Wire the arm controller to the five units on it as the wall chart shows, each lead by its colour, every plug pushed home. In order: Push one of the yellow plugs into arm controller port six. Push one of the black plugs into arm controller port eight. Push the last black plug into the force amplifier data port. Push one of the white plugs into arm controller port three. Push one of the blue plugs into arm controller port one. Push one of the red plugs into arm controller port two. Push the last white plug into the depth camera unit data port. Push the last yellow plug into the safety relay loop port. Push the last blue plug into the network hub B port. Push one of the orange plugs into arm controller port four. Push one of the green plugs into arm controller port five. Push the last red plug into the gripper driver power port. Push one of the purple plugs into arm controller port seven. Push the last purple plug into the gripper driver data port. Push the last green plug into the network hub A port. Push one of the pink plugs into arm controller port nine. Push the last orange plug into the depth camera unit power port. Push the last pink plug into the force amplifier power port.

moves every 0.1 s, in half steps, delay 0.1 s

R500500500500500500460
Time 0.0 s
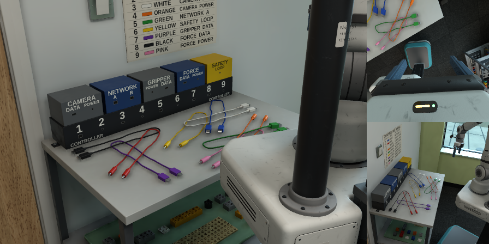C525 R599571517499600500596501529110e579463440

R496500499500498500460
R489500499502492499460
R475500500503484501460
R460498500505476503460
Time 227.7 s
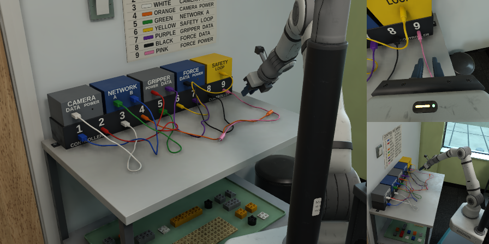C525 R559638596466572561587500549022e577545481

R527490466487536494500
R523490472488536495500
R519490475489536497500
R517490476489536497500
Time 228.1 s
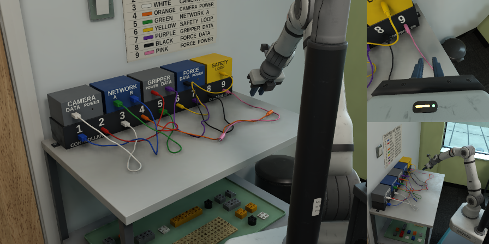C525 R565635588484578561597500525022e575541473

R518492477489538499500
R517494480489538499500
R517496482489538499500
R517496482490538501500
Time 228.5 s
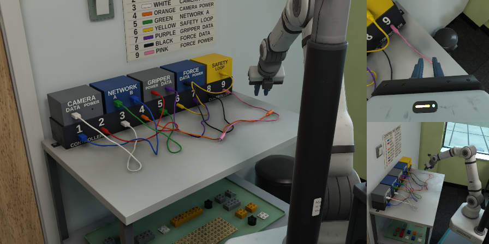C525 R568634584500583556600500499022e573539469

R516498478490538501500
R516500478490538501500
R514504479492538502500
R512512479493538504500
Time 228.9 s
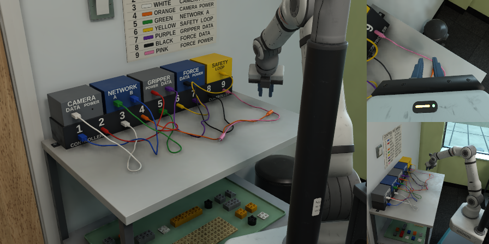C525 R572634579515587547595500469022e571539469

R512518479493536504500
R510520480492536502500
R507520483492532502500
R506516486495526504500
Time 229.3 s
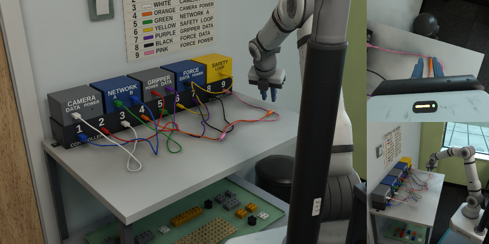C525 R574637575523589539585500448022e570540471

R505512490497516503500
R502506493498510501500
R499504498
hold
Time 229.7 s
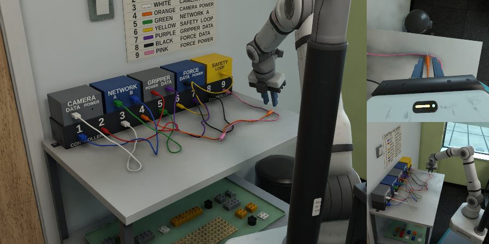C525 R575639573527591532577500436022e569541473

hold
hold
R501510502
R501520502501498502500
R501528502
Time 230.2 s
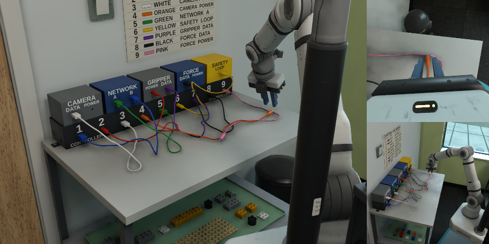C525 R574640573527591532577500436022e569541473

R501530502501498502500
R500528500500498500500
R500522500
R500514500
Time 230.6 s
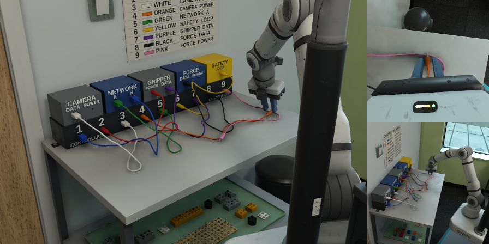C525 R575646573525591533578501437022e569542476

R500508500
R500504500
hold
hold
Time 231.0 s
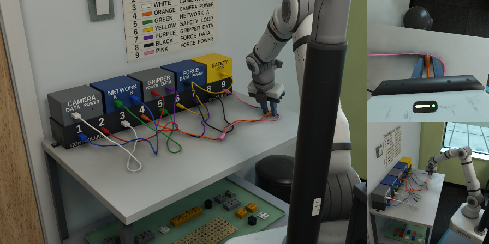C525 R575648573526591533578500438022e569543477

R500500500500500500478
hold
hold
hold
